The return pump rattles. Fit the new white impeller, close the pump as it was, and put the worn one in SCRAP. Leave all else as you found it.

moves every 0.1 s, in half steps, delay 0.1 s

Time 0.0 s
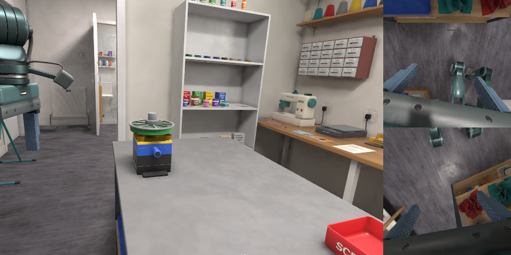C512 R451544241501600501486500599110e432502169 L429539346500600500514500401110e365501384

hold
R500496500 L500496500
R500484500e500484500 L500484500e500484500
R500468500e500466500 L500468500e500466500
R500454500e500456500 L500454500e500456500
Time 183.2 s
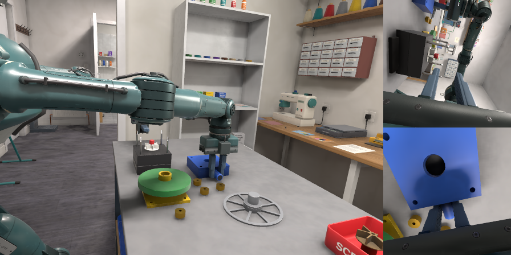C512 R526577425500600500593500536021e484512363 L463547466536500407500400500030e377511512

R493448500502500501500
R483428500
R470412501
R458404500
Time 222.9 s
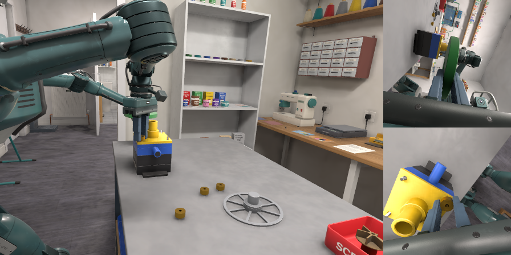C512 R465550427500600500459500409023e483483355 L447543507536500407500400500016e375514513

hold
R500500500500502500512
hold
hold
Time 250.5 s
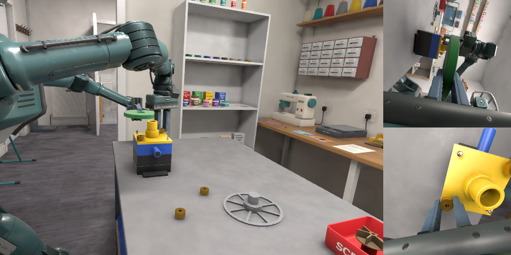C512 R477550455501600500433500426023e473487380 L447543507536500407500400500016e375514513

R500500500500502500512
hold
hold
hold
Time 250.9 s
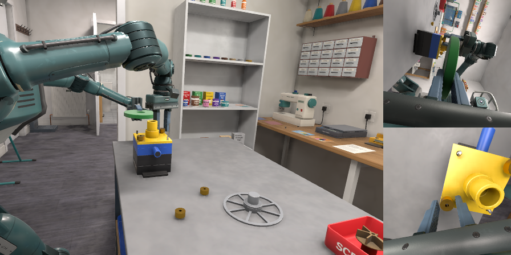C512 R477550455501600500432500427035e473487380 L447543507536500407500400500016e375514513

R500498500
R500482500
R501462498500496500500
R503440495499474502500
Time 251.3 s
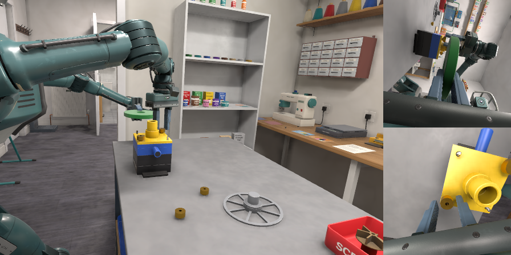C512 R477548455501600500432500427035e473486380 L447543507536500407500400500016e375514513

R510428485500448503500
R531448456502428501500
R553480425500418500500
R565514408499416502500
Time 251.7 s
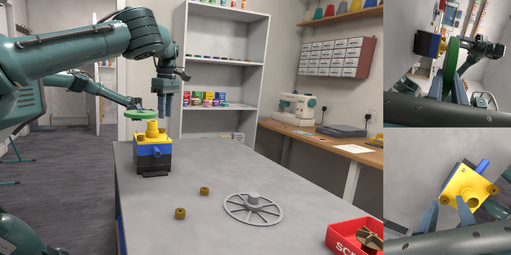C512 R482536448500600500467500406035e474481375 L447543508536500407500400500016e375514513

R565536408499414502500
R562546412500414500500
R560550415500414500500
R560552415500414500500
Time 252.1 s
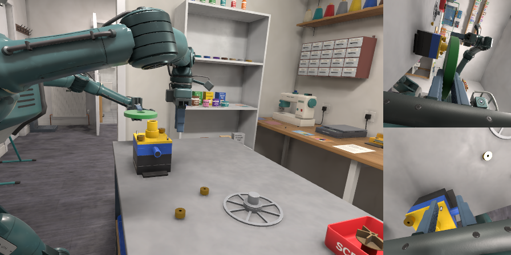C512 R498545426500600500537500407035e485488352 L447543507536500407500400500016e375514513

R559554417499416502500
R556550420499420502500e510526434
R552546426500426500500
R544542438500436500500
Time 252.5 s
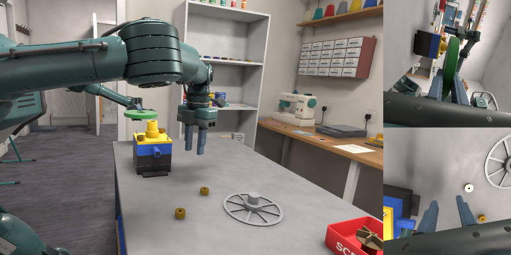C512 R510555409500600500582500443035e488494338 L447543507536500407500400500016e375514513

R537540448500444500500
R526540462500454500500
R517538475500462500500
R509528487500478500500
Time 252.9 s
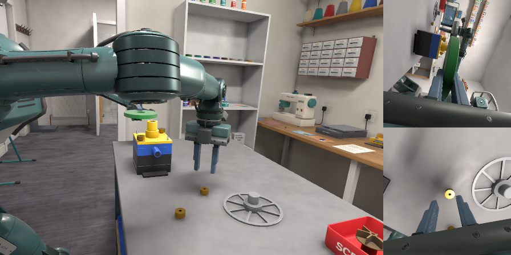C512 R515563401500600500596500473035e488498332 L447543507536500407500400500016e375514513

R503518495
hold
hold
hold
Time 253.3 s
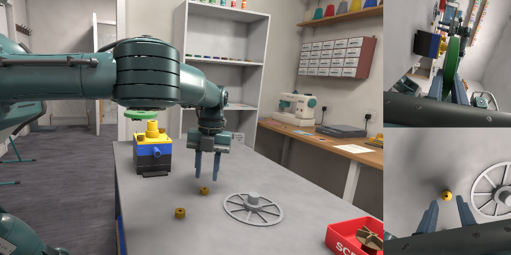C512 R516566400500600500598500479035e488500331 L447543507536500407500400500016e375514513

R497516500
R497532500
R498542499
R500540500
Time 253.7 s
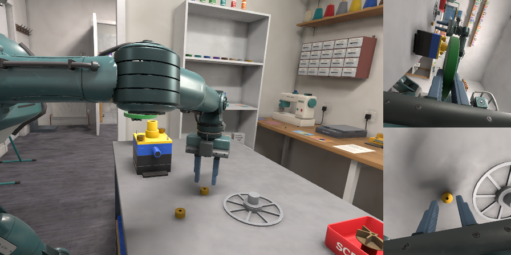C512 R516572400500600500598500479035e488503331 L447543507536500407500400500016e375514513

R500532500
R499520502
R500510500
hold
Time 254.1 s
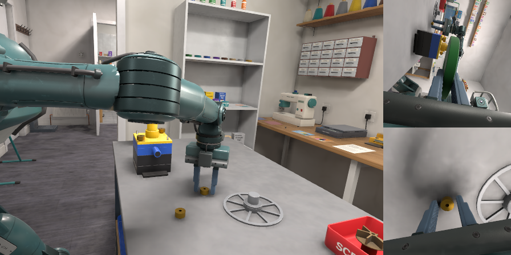C512 R516577400500600500598500479035e488505332 L447543507536500407500400500016e375514513

hold
R500498500500500500465
hold
hold
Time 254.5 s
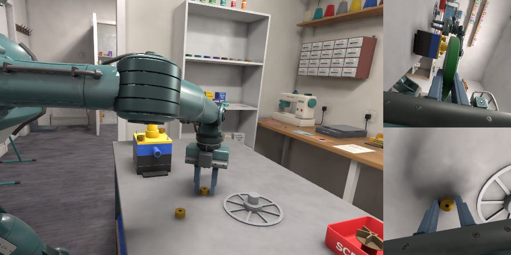C512 R516577400500600500598500479028e488505332 L447543507536500407500400500016e375514513

R500500500
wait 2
R500492500
R499482502500492500500
R490462510500458500500
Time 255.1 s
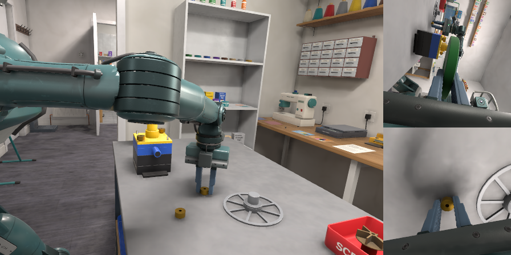C512 R516576400500600500598500479023e488504332 L447543507536500407500400500016e375514513

R481446521499422502500
R471442534500400503500e499470519
R467444540502394501500
R463446542500392500500
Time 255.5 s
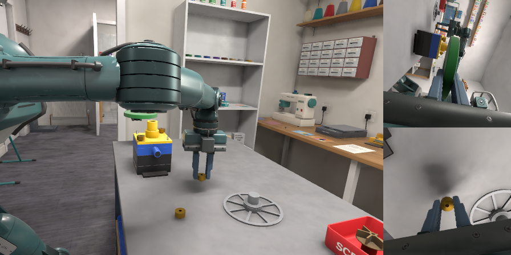C512 R511565405500600500593500537023e488499335 L447543507536500407500400500016e375514513

R462448544499392502500
R462450544500392503500
R462452544502392501500
R462452544502392501500
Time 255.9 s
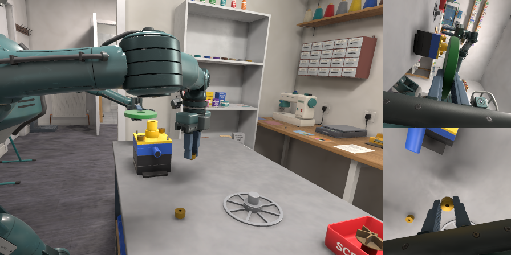C512 R503554414500600500538500593023e488496342 L447543507536500407500400500016e375514513

R461450546500392500500e493476541
R462450544500392500500
R462450544499392502500
R462452544500392503500
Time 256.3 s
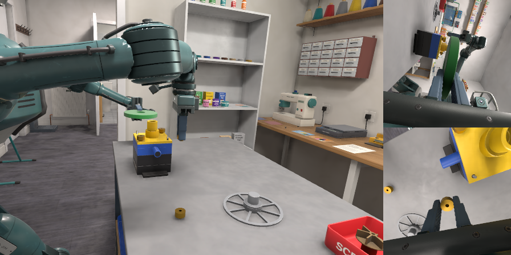C512 R496544423501600500469500595023e487492348 L447543507536500407500400500016e375514513

R462456547502394501500
R464470541502406501500
R470488533500422500500
R483508520500454500500
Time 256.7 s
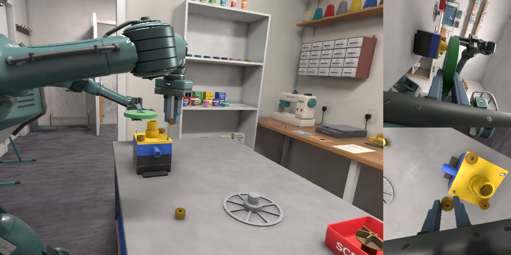C512 R487535432500600500412500547023e484490358 L447543507536500407500400500016e375514513

R495518507500482500500
hold
hold
R500500500
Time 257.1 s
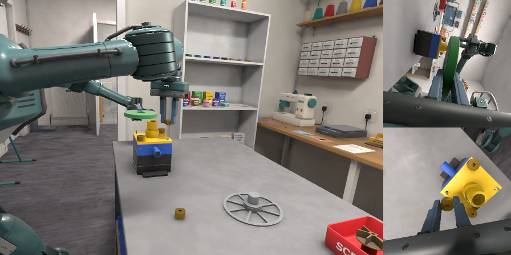C512 R485538435500600500404500527023e484491360 L447543507536500407500400500016e375514513

hold
R500504500
R500516500
R500530500
R500538500
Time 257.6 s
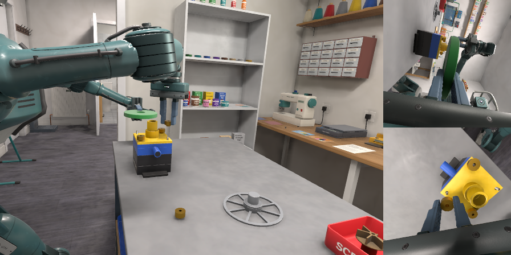C512 R485539435500600500404500528023e484492360 L447543507536500407500400500016e375514513

R500538500e502510497
R500530500
R498522499
R498518499
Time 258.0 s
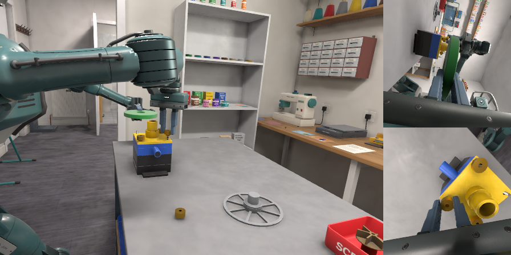C512 R485547435500600500404500528023e485495360 L447543507536500407500400500016e375514513

R500516500
hold
hold
hold
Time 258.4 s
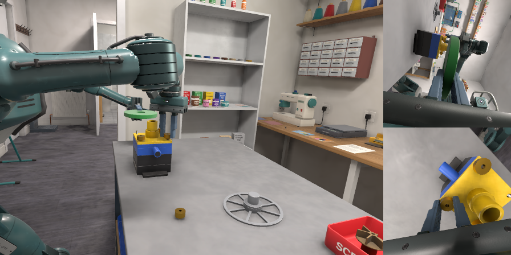C512 R485549435500600500404500528023e485496359 L447543507536500407500400500016e375514513

R499506502500550500500
R499506502500600500500
R499506502500620500500
R499506502498622499500
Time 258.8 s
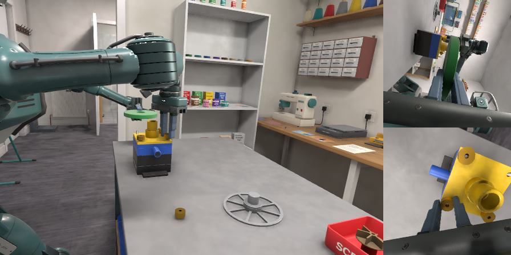C512 R485549435500600500426500568023e485495359 L447543507536500407500400500016e375514513

R499506502498624499500
R499506502500622497500
R500506503498622499500e497488500
R500506503498622499500
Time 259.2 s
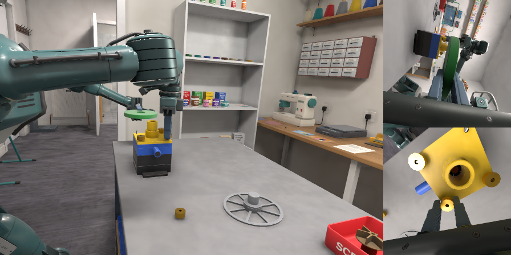C512 R485549435500600500507500600023e485494359 L447543507536500407500400500016e375514513

R500506503498624499500
R500506503498624499500
R500506503498622499500
R500506503498622499500
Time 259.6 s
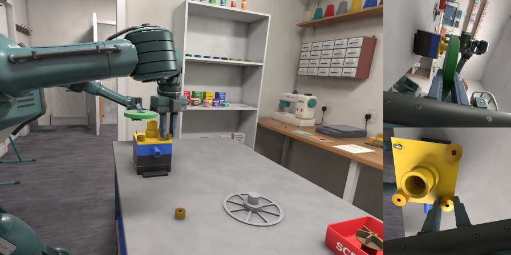C512 R485549435500600500588500547023e484491360 L447543507536500407500400500016e375514513

R502506501498622499500e495484504
R502506501498624499500
R502506501498624499500
R502506501498622499500
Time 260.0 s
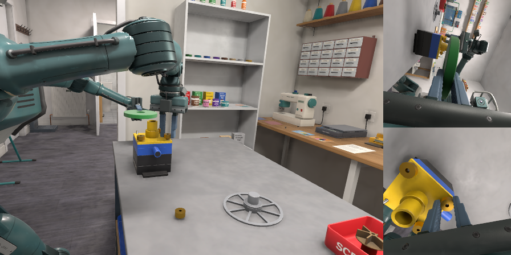C512 R485549435500600500595500470023e483489360 L447543507536500407500400500016e375514513

R500506500498622499500
R500506500498624499500
R500506500498622499500
R500506500498622499500e493480507
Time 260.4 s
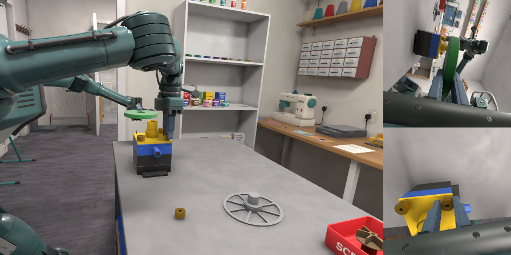C512 R485549435500600501536501407023e483486360 L447543507536500407500400500016e375514513

R500506500498622499500
R500506500498624499500
R500506500498624499500
R500506500497614500500
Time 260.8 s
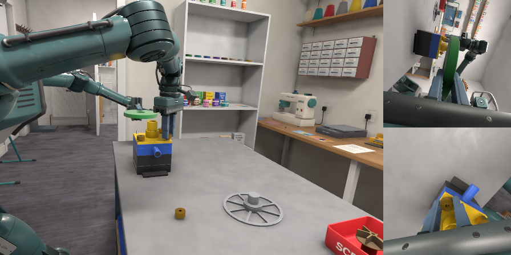C512 R485549435500600501450501414023e481482360 L447543507536500407500400500016e375514513

R500506500497572500500
R499506502497528500500
hold
hold
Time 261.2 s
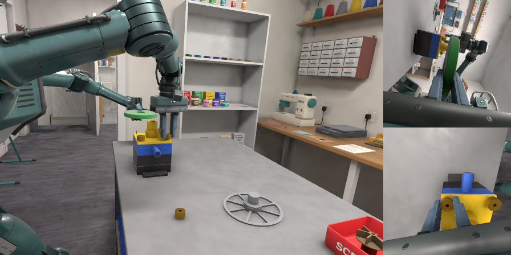C512 R485549435500600501418501443023e480480361 L447543507536500407500400500016e375514513

R500506500499500502512
hold
hold
R500500500498500499500
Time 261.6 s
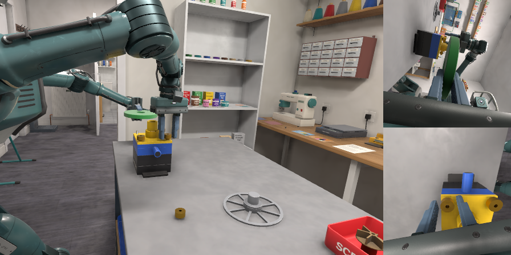C512 R485550435499600500418500443035e481480361 L447543507536500407500400500016e375514513

R500498500498492499500
R502498501500452500500
R499500502502410501500
R500500500502390501500
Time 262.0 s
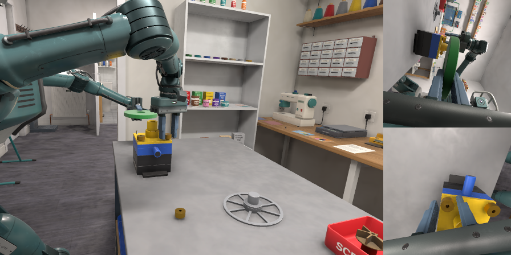C512 R485550435500600500442500419035e481482361 L447543507536500407500400500016e375514513

R500500500500386500500e505512496
R500500500500384500500
R499498502502384501500
R500500500500384503500
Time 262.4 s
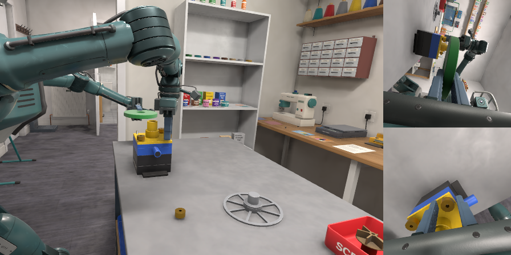C512 R485550435500600500512500401035e482484360 L447543507536500407500400500016e375514513

R500500500500384500500
R500500500500384500500
R500500500502384501500
R500500500502384501500e503508500
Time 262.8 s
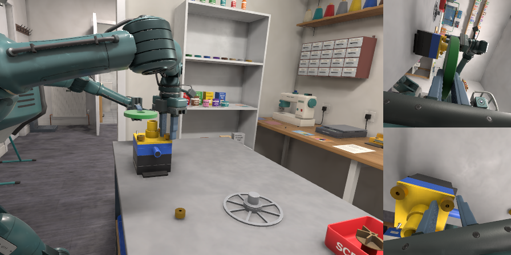C512 R485549435500600500583500444035e483488360 L447543507536500407500400500016e375514513

R500500500500384500500
R499498502500384500500
R499500502499384502500
R500502500500386500500
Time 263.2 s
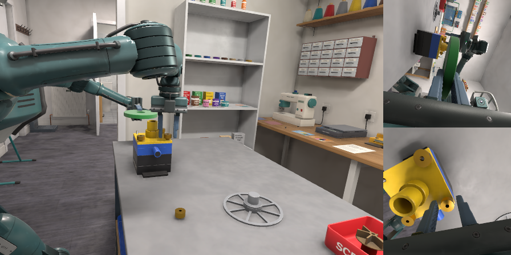C512 R485549435500600500596500527035e484490360 L447543507536500407500400500016e375514513

R500502500502386501500
R500500500500384503500
R500500500499384502500e500504500
R500500500500384500500
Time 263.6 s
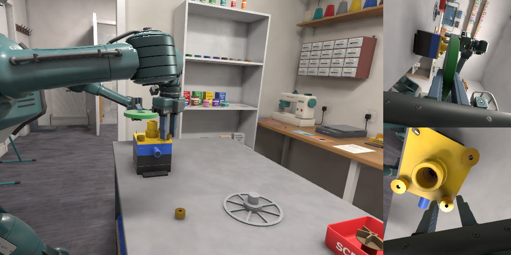C512 R485550435500600500543500590035e484493360 L447543507536500407500400500016e375514513

R500498500502384501500
R500500500500384503500
R500500500500392500464
R500500500500432500500
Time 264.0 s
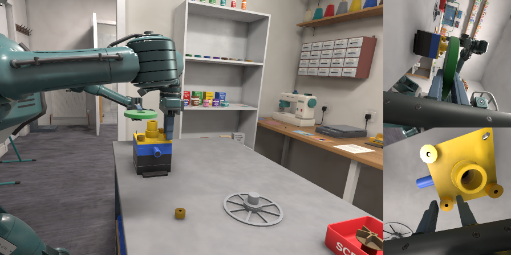C512 R485550435500600500453500588033e485495360 L447543507536500407500400500016e375514513

R500500500500474500500
hold
R499500502500508500500
R499500502500548500500
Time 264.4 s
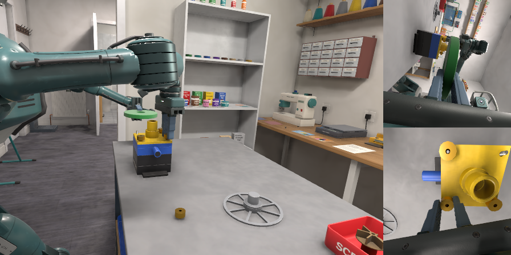C512 R485549435500600500444500583023e485496360 L447543507536500407500400500016e375514513

R499500502500592500500
R499500502500614500500e498486503
R499500502498618499500
R499500502498618499500
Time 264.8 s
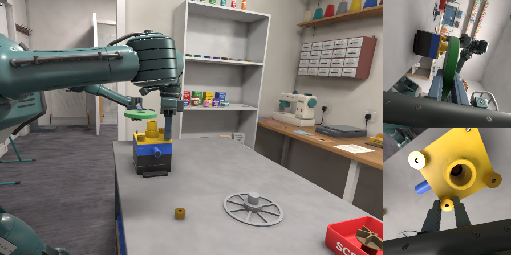C512 R485549435500600500515500599023e485494359 L447543507536500407500400500016e375514513

R499500502498618499500
R499500502498618499500
R499500502498616499500
R499500502498618499500
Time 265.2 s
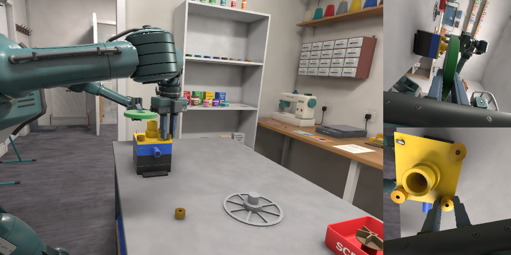C512 R485550435500600500585500553023e484492359 L447543507536500407500400500016e375514513

R499500502498618499500e495482504
R499500502498618499500
R499500502498616499500
R500500503498616499500
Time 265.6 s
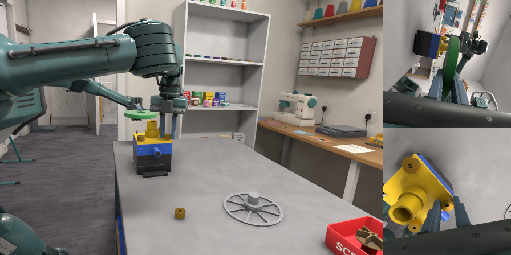C512 R485550435500600500598500481023e484490360 L447543507536500407500400500016e375514513

R500500503498616499500
R500500503500618497500
R500500503500618497500
R500500503498616499500e492478504
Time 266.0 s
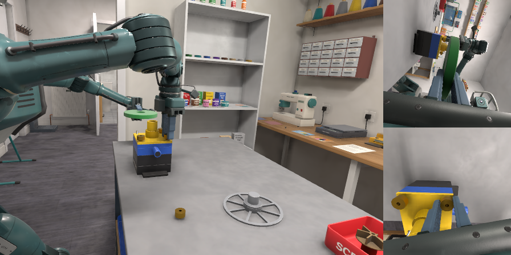C512 R485550435500600500550501413023e483487360 L447543507536500407500400500016e375514513

R502500501498616499500
R502500501498616499500
R502500501497616498500
R500500500497618498500
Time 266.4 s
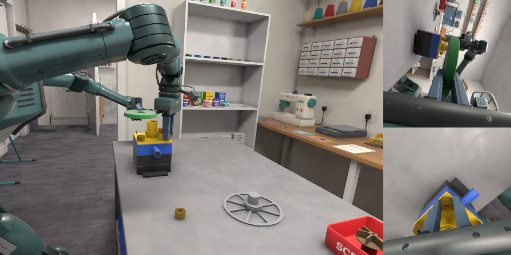C512 R485550435499600501467501405023e482484360 L447543507536500407500400500016e375514513

R500500500498610499500
R500500500498568499500
R500500500498524499500
hold
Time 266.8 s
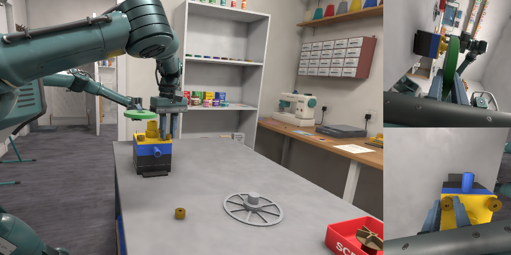C512 R485550435500600500418500442023e481480361 L447543507536500407500400500016e375514513

hold
R500500500500500500512
hold
hold
hold
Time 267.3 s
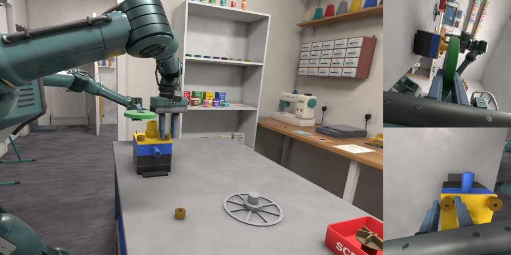C512 R485550435500600501418500443035e481480361 L447543507536500407500400500016e375514513

R500500500500492500500
R500500500500452500500
R500500500499410502500
R500500500499390502500
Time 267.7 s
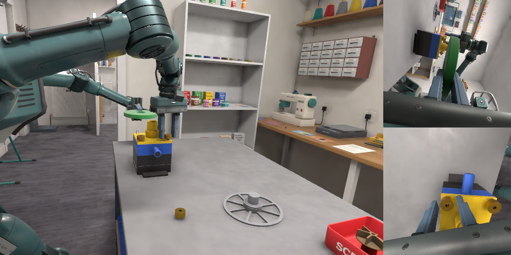C512 R485550435500600500434500425035e481482361 L447543507536500407500400500016e375514513

R500502500500386500500
R502500501502384501500e504510498
R500500500502384501500
R500500500502384501500
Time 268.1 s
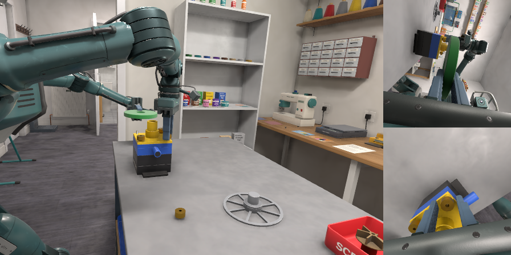C512 R485550435500600500512500401035e482485360 L447543507536500407500400500016e375514513

R500500500500384500500
R500500500500384500500
R500500500500384500500
R500500500502384501500
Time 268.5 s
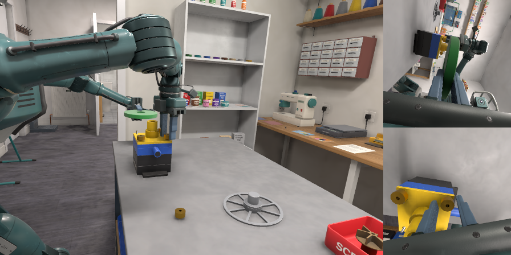C512 R485550435500600500577500436035e483488360 L447543507536500407500400500016e375514513

R500502500502384501500
R500500500500384500500
R500500500500384500500e500506503
R500500500499386502500
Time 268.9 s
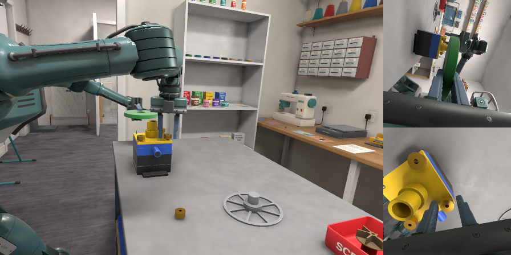C512 R485550435500600500599500516035e484491360 L447543507536500407500400500016e375514513

R500500500499384502500
R499500502502384501500
R500500500502384501500
R501500498500384500500
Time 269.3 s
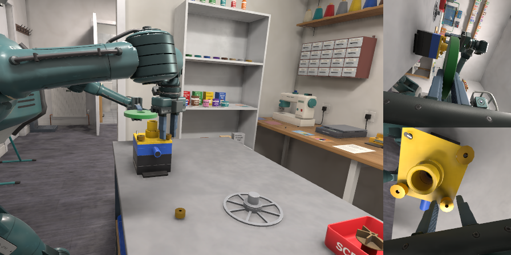C512 R485550435500600500543500590035e485494360 L447543507536500407500400500016e375514513

R500500500500386500500
R500500500499386502500e500502500
R500500500499392502464
R500500500500432500500
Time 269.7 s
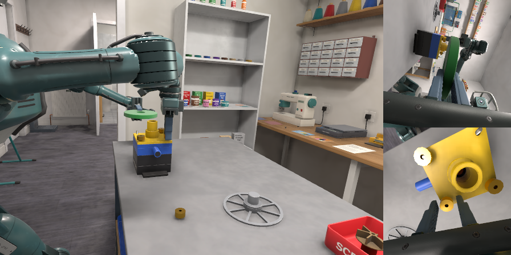C512 R485550435500600500461500592035e485495360 L447543507536500407500400500016e375514513

R500502500500474500500
R499500502
R499500502500508500500
R499500502500548500500
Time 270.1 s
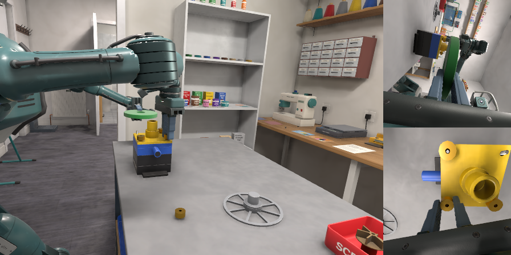C512 R485550435500600500443500582023e485495360 L447543507536500407500400500016e375514513

R499500502500590500500
R499500502500612500500
R499500502500618500500
R499500502500618497500
